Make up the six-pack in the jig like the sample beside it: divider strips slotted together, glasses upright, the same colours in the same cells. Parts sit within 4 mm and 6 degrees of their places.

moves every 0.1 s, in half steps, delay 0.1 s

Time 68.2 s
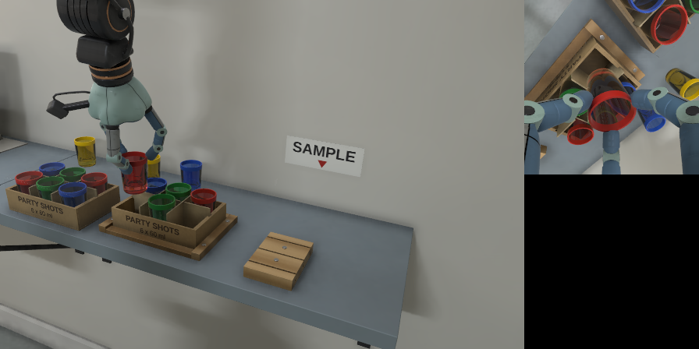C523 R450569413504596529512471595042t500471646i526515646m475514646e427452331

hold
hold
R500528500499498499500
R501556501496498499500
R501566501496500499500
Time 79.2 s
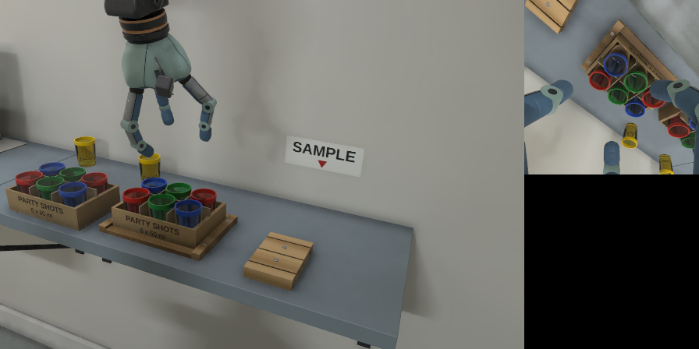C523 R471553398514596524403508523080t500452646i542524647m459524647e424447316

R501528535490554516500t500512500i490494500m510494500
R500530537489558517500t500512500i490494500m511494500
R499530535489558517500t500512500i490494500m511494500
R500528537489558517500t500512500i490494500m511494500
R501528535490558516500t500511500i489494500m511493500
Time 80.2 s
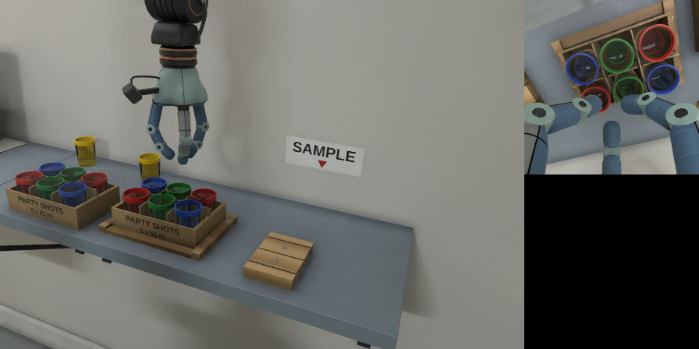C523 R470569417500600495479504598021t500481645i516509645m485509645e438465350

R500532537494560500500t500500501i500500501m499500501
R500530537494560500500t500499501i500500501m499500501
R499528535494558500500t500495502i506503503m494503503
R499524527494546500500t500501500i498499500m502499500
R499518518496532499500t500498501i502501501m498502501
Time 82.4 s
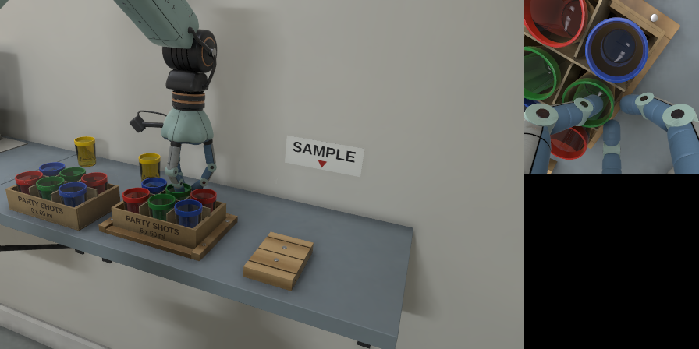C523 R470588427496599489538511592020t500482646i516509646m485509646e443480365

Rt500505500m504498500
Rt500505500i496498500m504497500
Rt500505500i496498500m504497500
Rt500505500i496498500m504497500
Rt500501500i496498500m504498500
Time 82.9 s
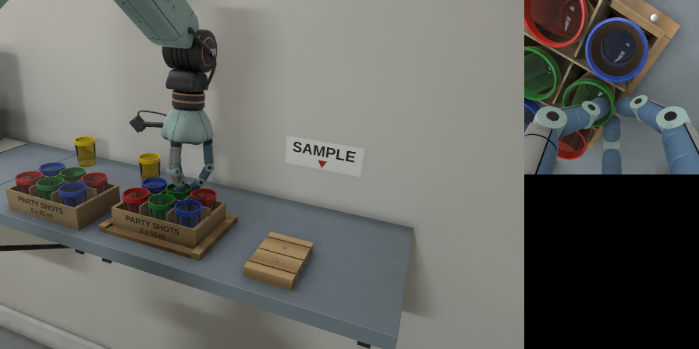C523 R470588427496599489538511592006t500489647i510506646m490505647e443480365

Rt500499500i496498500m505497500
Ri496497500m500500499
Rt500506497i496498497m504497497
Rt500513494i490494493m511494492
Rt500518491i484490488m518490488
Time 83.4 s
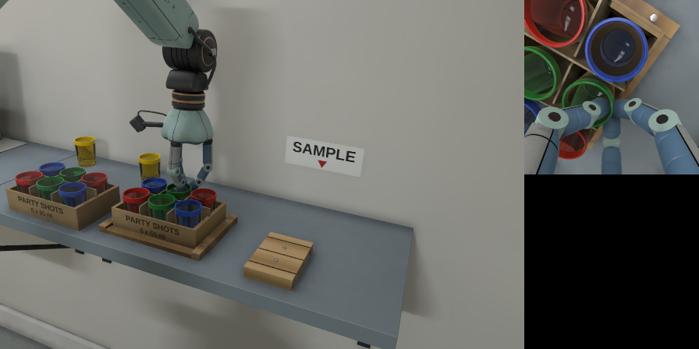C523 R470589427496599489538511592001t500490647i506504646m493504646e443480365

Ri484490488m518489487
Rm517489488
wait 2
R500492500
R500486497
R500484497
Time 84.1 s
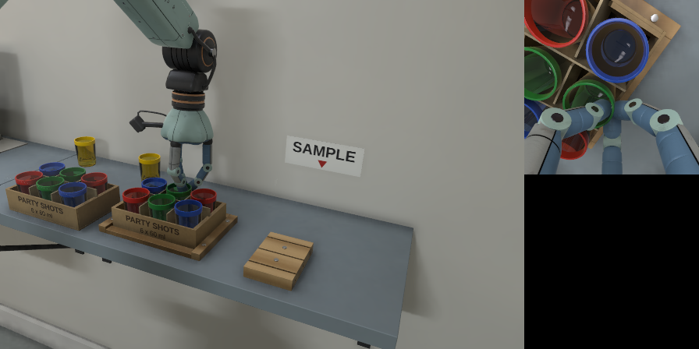C523 R470588427496599490538511592000t500492646i506504646m494504646e443479364

R500486497
R500492497
Ri485489488m516488488
hold
hold
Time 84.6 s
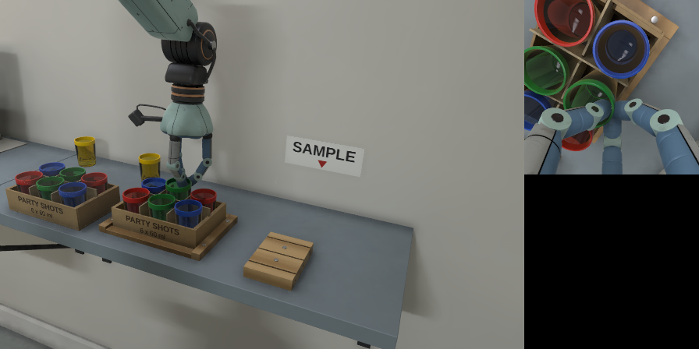C523 R470585426496599490538511592000t500492646i506504645m494504646e443478363

R500504500496500501500
R497510500490500501500
R499514501
R500514500
R500508500
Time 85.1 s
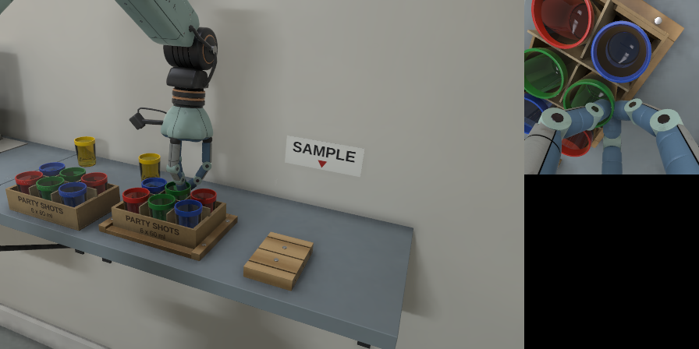C523 R469588426495599485538515591000t500492646i506504645m494504646e443481366

hold
Ri485489489m515487488
hold
Rt500511493i489492492m512490491
Rt500504498i496497498m504497498
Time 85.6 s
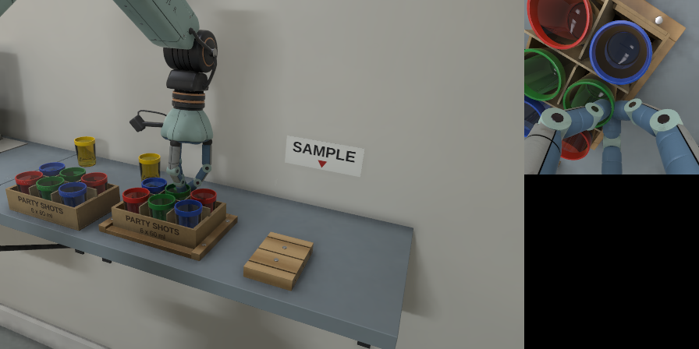C523 R469588426495599485538515591000t500491647i506504645m494504646e443481366

Rt500499500i501501500m499501500
Rt500497500i503502500m497502500
Rt500495500i504502500m496502500
Rt500492499i507503500m492504500
Rt500494500
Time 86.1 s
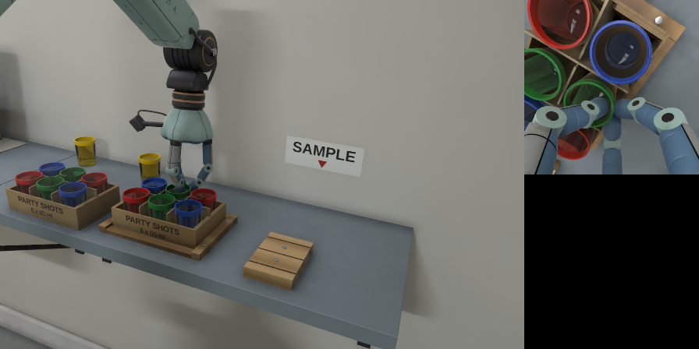C523 R469588426495599485538515591010t500485647i510507646m490507646e443481366

Ri505502501
hold
hold
R500472500
R500446497500502500500i501501500
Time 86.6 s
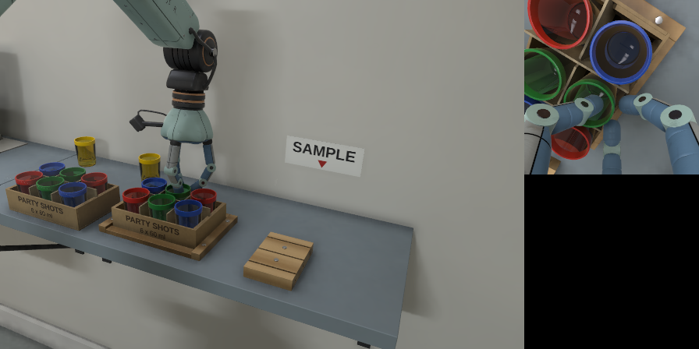C523 R469588426495599485538516591019t500482647i515508647m485509646e443481366

R504446487501516499500
R509462480504534496500
R513480473508548494500
R514494469508554494500
R513502467508558494500
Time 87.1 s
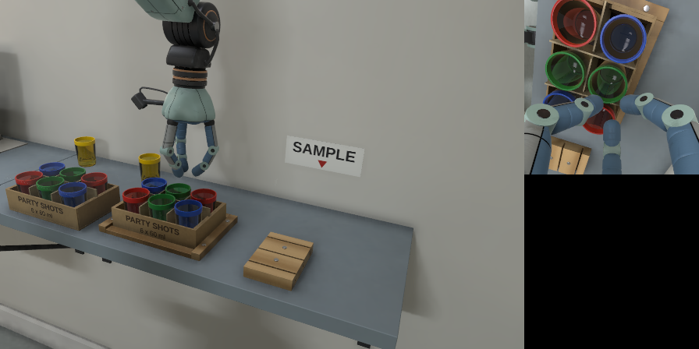C523 R472577421495600492566509575020t500482647i516509647m485509646e442472357

R514502469509558492500
R514502469507558493500
R514502466506558497500
R514502466504558501500
R514500469501558504500
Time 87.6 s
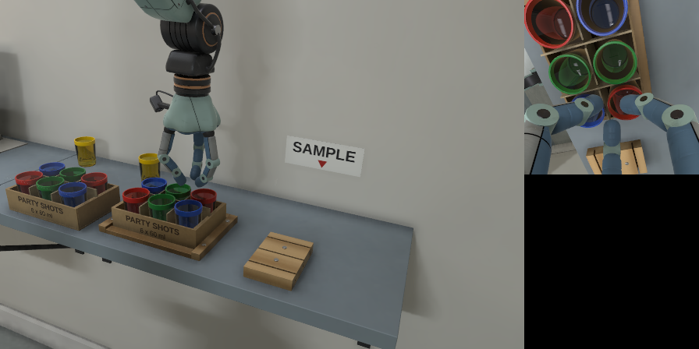C523 R476578412497600500596502529020t500482647i516509647m485509646e442465349

R514502469500558506500
R516502468500558508500
R516502468500556508500
R516502470500554508500
R511502477499542507500
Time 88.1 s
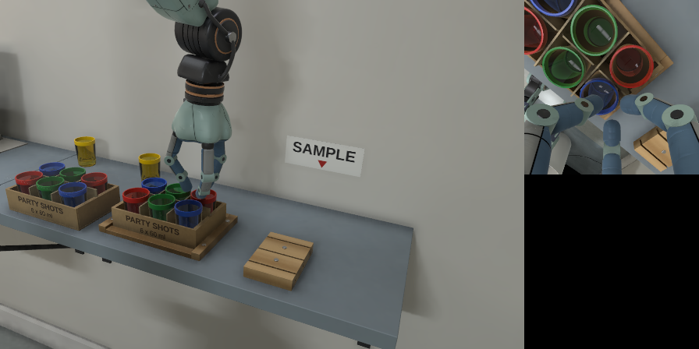C523 R480578404491600503597509476020t500482647i516509647m485509646e444463345

R507500484499530504500
R503500492500516503500
hold
hold
hold
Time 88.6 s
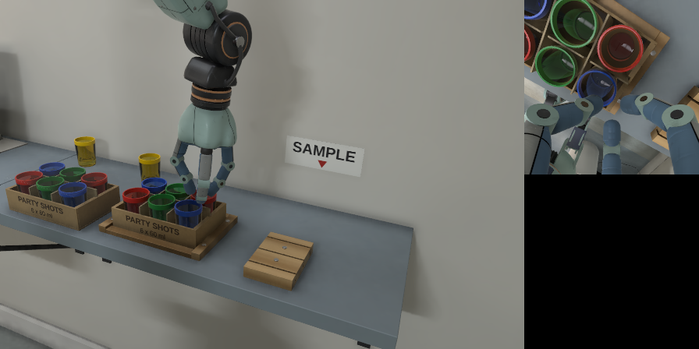C523 R481578402489599504592512462020t500482647i516509647m485509646e445463344

R500518500
R500534497
R500536497
R500530500
R500526500
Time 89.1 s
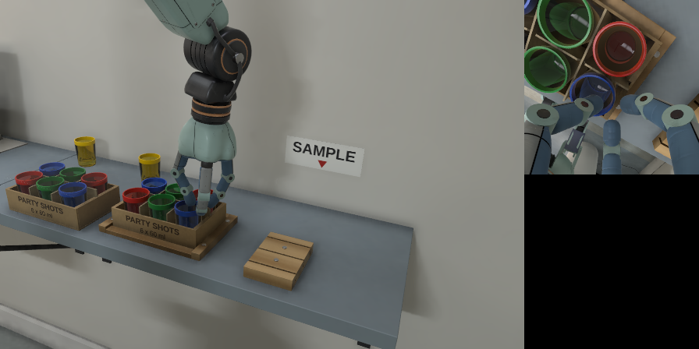C523 R481585401489599504592512463020t500482647i516509647m485509646e447465347

R500522500
R500512500
hold
hold
Rt500505500i496497500m503498501
hold
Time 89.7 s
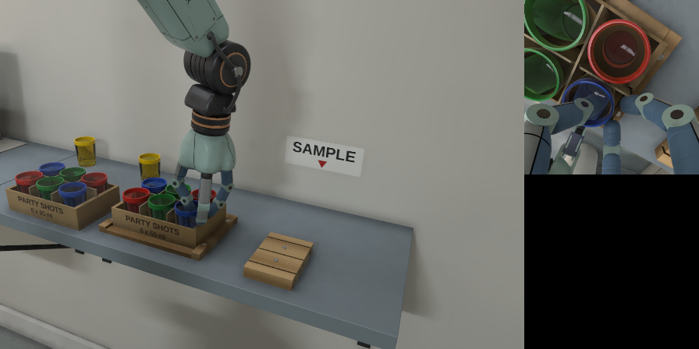C523 R481588401489599504592512463020t500482647i516509647m485509646e448466348

Rt500505500i496497500m504498500
Rt500505500i495497500m505497500
Rt500505500i495498500m505497500
Rt500505500i495497500m505497500
Rt500506500i495497500m505497500
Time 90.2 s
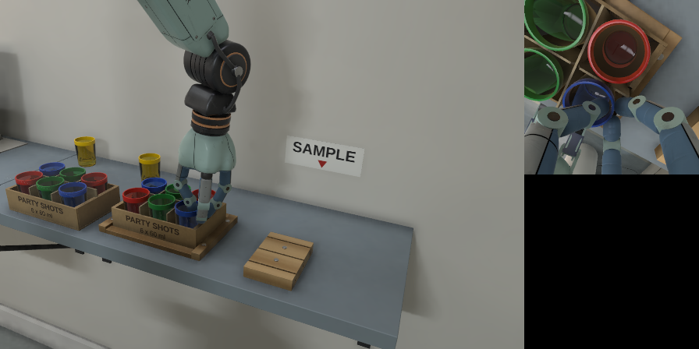C523 R481588401489599504592512463007t500489647i510505647m490506647e448466348

Rt500502499i498499499m502499499
Rt500507496i492495495m508495495
Rt500512492i485491489m515491489
Rt500516490i481488486m519488486
hold
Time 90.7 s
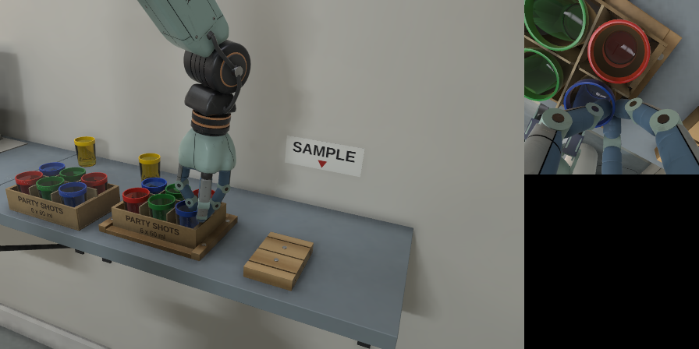C523 R481588401489599504592512463000t500492646i506505646m494505646e448466348

Ri484488488m515488489
Rt500514492
hold
R500498500
R500494497
R499488496
R499484496
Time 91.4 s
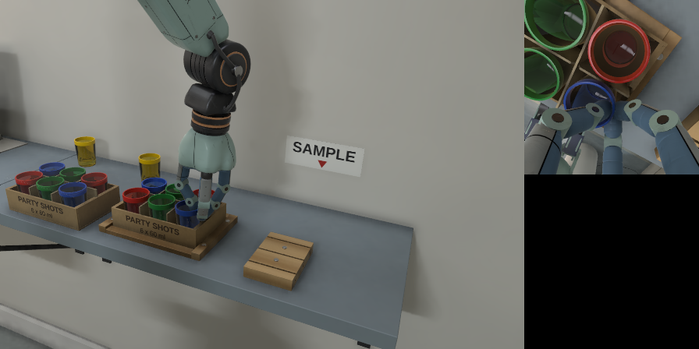C523 R481588401489599504592512463000t500492646i505505646m495505646e447466347

R500486497
hold
R500498500i485487488m514487489
hold
hold
R497506500501500504500
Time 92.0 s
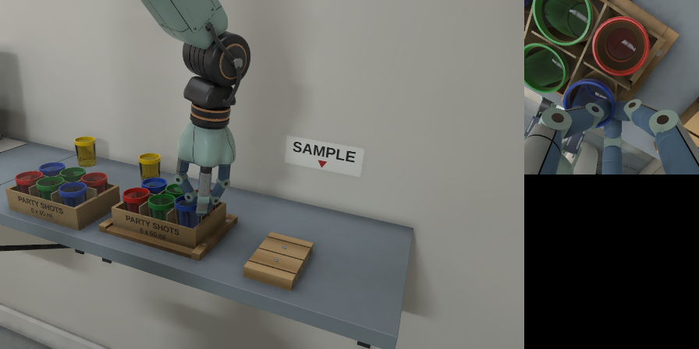C523 R480585400489599504592511463000t500492646i505504646m495504646e446465346

R497512500503500506500
R500514500
R500512500t500515491i486487488m513487489
R499508499
hold
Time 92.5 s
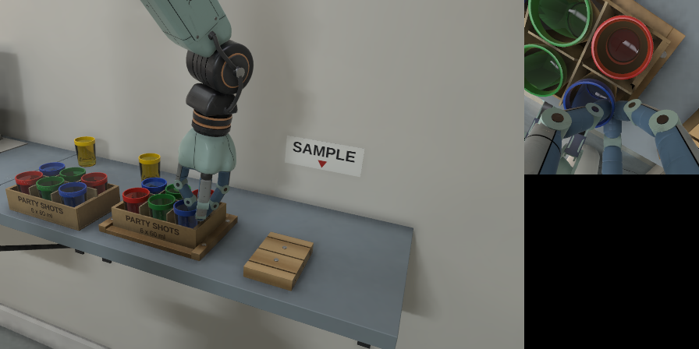C523 R480588400487599505592514463000t500492646i505504646m495504646e448466348

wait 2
Rt500508496i493493495m507493495
Rt500501500i499500500m501500500
Rt500498500i502501500m498501500
Rt500496500i503502500m496502500
Rt500492499i508504499m492504499
Rt500491499i509504500m491504500
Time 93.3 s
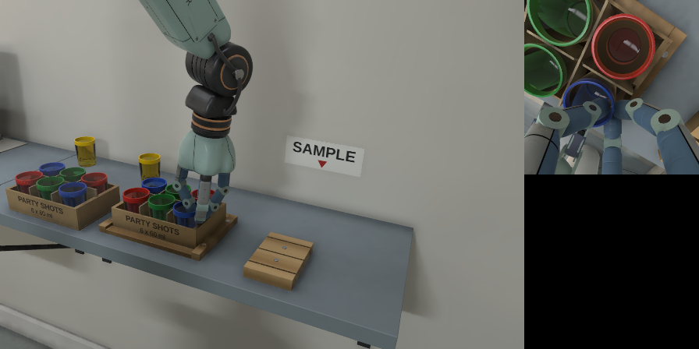C523 R480588400487599505592514463005t500488647i508506646m492506646e448466348

Rt500495500i507503501m494503501
hold
hold
hold
hold
R500476500
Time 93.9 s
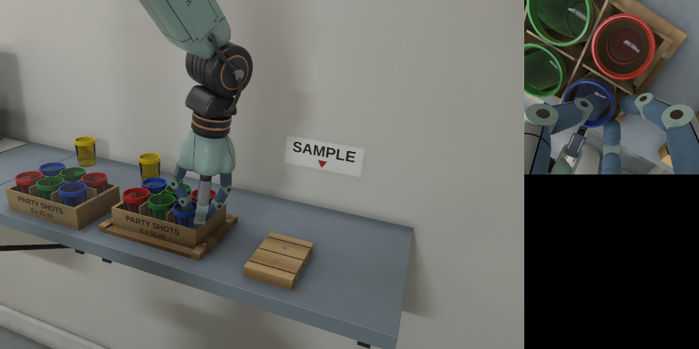C523 R480588400487599505592514463020t500482647i515509647m485509647e448466348

R500450500t500494500i505503500m494503500
R497432494504500496500t500483500i516509500m484509500
R493424490509502489500t500472500i525514500m475514500
R489422483513502482500t500474500i524514500m476513500
R486426480517502477500
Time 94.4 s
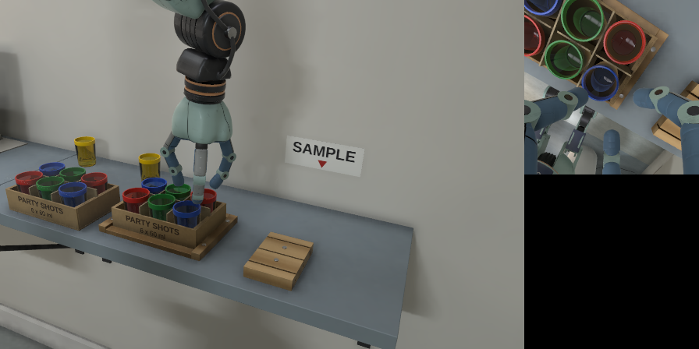C523 R479573399493599510592511462060t500461647i532519647m468519647e442459340

R486428480518502476500
R487432479517502477500m497502500
R489442483514502480500
R490458487510500484500
R496480493504500493500
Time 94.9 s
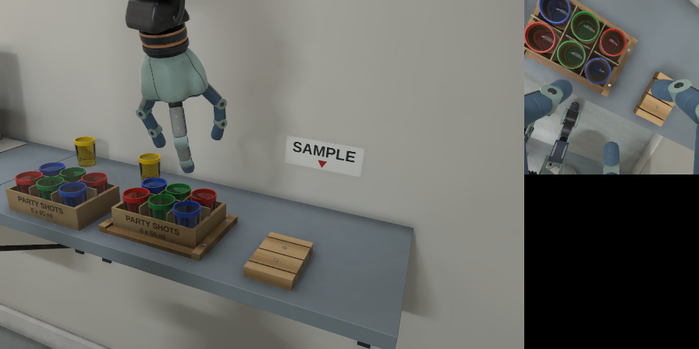C523 R476555394513596525592497462085t500450647i544525647m456525647e427448319

hold
R501500501
hold
hold
hold
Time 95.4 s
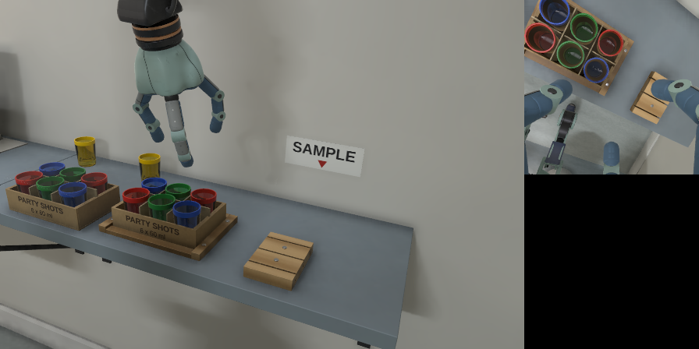C523 R476553394515595526592496462085t500450647i544525647m456525647e424447316

hold
hold
hold
hold
hold
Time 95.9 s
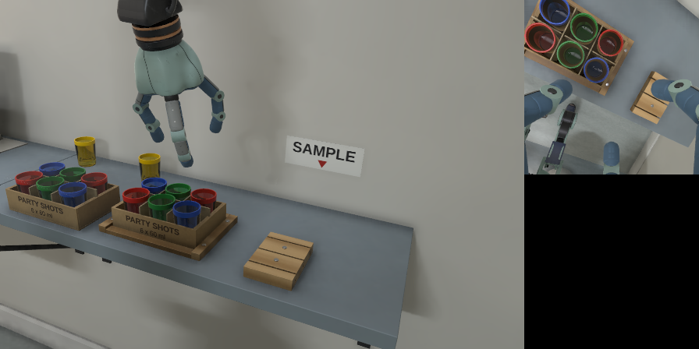C523 R476553394515595526592496462085t500450647i544525647m456525647e424447316

done
